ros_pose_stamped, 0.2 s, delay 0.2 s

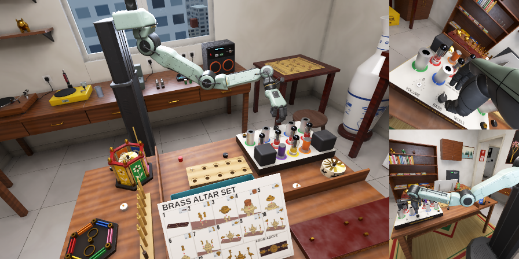R 772 -286 143, 0 0 -100, 17 -99 0, 40, tips 19 27 149, 31 86 150, 8 86 150, -13 49 80. Base. Camera 312 -1303 818, -2 83 -56, 99 -5 -10
pose: {position: {x: 0.7724, y: -0.2859, z: 0.1432}, orientation: {x: 0.996, y: 0.087, z: -0.001, w: 0.001}}
gripper: {position: 0.0396}
thumb: {thumb_x: 0.0194, thumb_y: 0.0270, thumb_z: 0.1487}
index: {index_x: 0.0306, index_y: 0.0857, index_z: 0.1501}
middle: {middle_x: 0.0082, middle_y: 0.0856, middle_z: 0.1499}
ring: {ring_x: -0.0134, ring_y: 0.0486, ring_z: 0.0796}
base: {forward: 0.0000, left: 0.0000, turn_left: 0.000}

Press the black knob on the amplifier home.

pose: {position: {x: 0.7735, y: -0.2893, z: 0.1417}, orientation: {x: 0.995, y: 0.100, z: 0.001, w: -0.001}}
gripper: {position: 0.0399}
thumb: {thumb_x: 0.0196, thumb_y: 0.0266, thumb_z: 0.1488}
index: {index_x: 0.0306, index_y: 0.0858, index_z: 0.1501}
middle: {middle_x: 0.0081, middle_y: 0.0857, middle_z: 0.1499}
ring: {ring_x: -0.0134, ring_y: 0.0479, ring_z: 0.0797}
base: {forward: 0.0000, left: -0.0002, turn_left: 0.000}
